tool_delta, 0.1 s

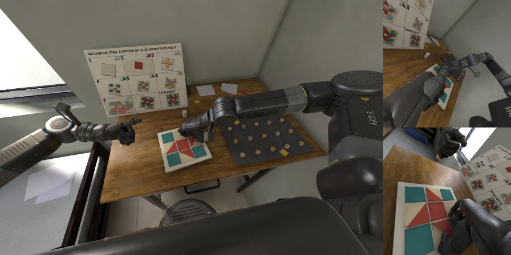R -1 480 307, -3 100 -5, -92 0 39, 25, tips 16 19 107, 16 75 108, 6 43 73, -10 40 64, -22 40 56. L -183 365 218, 80 17 -58, -54 -20 -81, 0, tips 54 -100 78, 23 -47 56, 6 -37 54, -12 -35 50, -28 -38 62. Base. Head -10 52. Camera 1473, 0 79 61, 100 0 0

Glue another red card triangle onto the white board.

R501497497500500500492t501508500i501492500m500500500r500500502l501499504 L500500500500500500500t500500500i500498499m500496500r500498498l500499498 B500500500 E500499
